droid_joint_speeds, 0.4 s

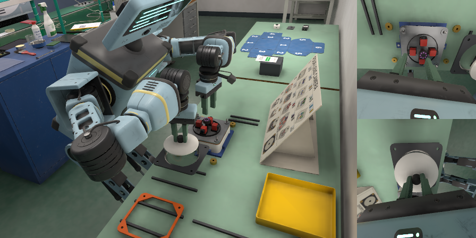R joints 131 51 -83 132 -76 96 -16, 376 -192 145, 0 1 -100, -99 -14 0, 21. L joints 125 18 -79 110 97 -100 78, 413 22 139, -1 0 -100, -27 -96 0, 46. Torso joints 334. Base. Camera 668 -869 700, -33 77 -55, 93 35 -7

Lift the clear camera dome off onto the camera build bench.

[-0.29, 0.33, -0.12, 0.17, -0.35, -0.13, -0.21, 1.00, 0.01, -0.14, -0.01, -0.06, -0.03, 0.01, 0.02, 0.58, 0.000, 0.000, 0.000, 0.000]
